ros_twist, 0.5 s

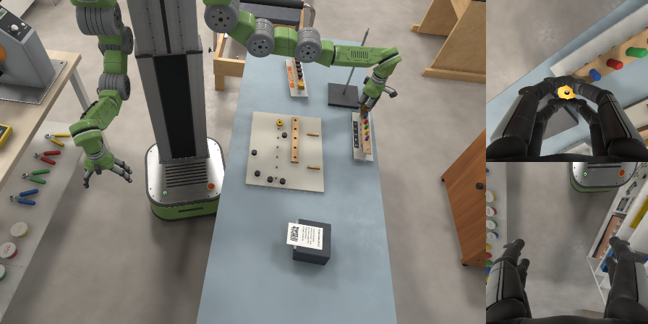R 423 -263 62, 0 0 -100, 0 100 0, 126, tips 18 -74 147, 18 74 147, -18 74 147, -18 -74 147. L 231 796 78, 0 0 -100, 60 -80 0, 0, tips 20 2 144, 18 -6 145, -18 -3 145, -18 5 145. Base. Camera 1169 34 1143, -56 15 -82, 19 98 5

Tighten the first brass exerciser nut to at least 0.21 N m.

right_twist: {linear: {x: 0.000, y: -0.001, z: 0.000}, angular: {x: 0.00, y: 0.00, z: 0.00}}
right_gripper: {position: 0.126}
right_thumb: {thumb_x: 0.000, thumb_y: 0.000, thumb_z: 0.000}
right_index: {index_x: 0.000, index_y: 0.000, index_z: 0.000}
right_middle: {middle_x: 0.000, middle_y: 0.000, middle_z: 0.000}
right_ring: {ring_x: 0.000, ring_y: 0.000, ring_z: 0.000}
left_twist: {linear: {x: -0.001, y: -0.001, z: 0.007}, angular: {x: 0.00, y: 0.00, z: 0.41}}
left_gripper: {position: 0.019}
left_thumb: {thumb_x: 0.000, thumb_y: 0.049, thumb_z: 0.013}
left_index: {index_x: 0.000, index_y: -0.057, index_z: 0.020}
left_middle: {middle_x: 0.000, middle_y: -0.059, middle_z: 0.020}
left_ring: {ring_x: 0.000, ring_y: 0.061, ring_z: 0.020}
cmd_vel: {linear: {x: 0.000, y: 0.000}, angular: {z: 0.000}}
